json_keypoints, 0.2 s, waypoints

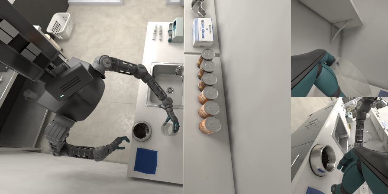R 357 -171 178, 58 7 -81, -5 100 5, 42, tips 15 18 124, 21 75 125, 4 75 125, -12 76 122. L 630 97 152, 15 -83 -54, -81 21 -55, 96, tips 17 19 121, 21 -101 126, 4 -97 126, -13 -95 122. Base. Camera 592 -97 1281, -22 30 -93, 90 43 -7
{"right": {"points": [287.4, -179.2, 275.5, 358.2, -201.9, 176.3, 355.1, -140.1, 179.4], "thumb": [15.2, 18.4, 124.2], "index": [21.0, 75.3, 124.9], "middle": [4.1, 75.4, 124.9], "ring": [-12.4, 75.9, 121.8]}, "left": {"points": [611.6, 196.5, 216.0, 582.9, 109.1, 119.6, 676.4, 84.6, 183.7], "thumb": [16.6, 18.5, 120.7], "index": [21.0, -101.4, 125.5], "middle": [3.5, -97.1, 125.9], "ring": [-12.6, -95.3, 121.7]}, "base": [0.0, 0.0, 0.000]}

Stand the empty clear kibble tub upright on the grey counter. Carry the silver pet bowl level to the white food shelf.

{"right": {"points": [287.4, -179.4, 275.5, 358.1, -202.2, 176.3, 355.0, -139.9, 179.4], "thumb": [14.7, 17.8, 123.7], "index": [21.0, 75.4, 124.9], "middle": [4.1, 75.6, 124.9], "ring": [-12.4, 76.3, 121.8]}, "left": {"points": [629.5, 213.6, 186.2, 607.5, 108.6, 110.0, 704.8, 109.9, 156.6], "thumb": [16.6, -3.5, 126.7], "index": [20.9, -92.8, 127.6], "middle": [4.3, -80.2, 125.1], "ring": [-12.6, -93.3, 121.7]}, "base": [0.0, -0.1, 0.000]}
